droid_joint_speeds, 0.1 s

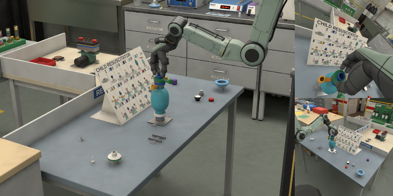R joints -25 7 104 -18 -83 39, 570 179 253, -6 8 -99, 96 -27 -8, 40, tips 20 27 148, 31 86 150, 8 85 150, -13 49 80. Torso joints 831. Base. Camera -903 1617 994, 68 -62 -39, -68 -73 -2

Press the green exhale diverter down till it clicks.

[0.25, -0.10, 0.08, 0.64, 0.43, -1.40, 0.76, 0.000, 0.000, 0.000, 0.000, 0.000, 0.000, 0.000, 0.000, 0.000, 0.000, 0.000, 0.000, 0.000, 0.000, 0.000, 0.00]
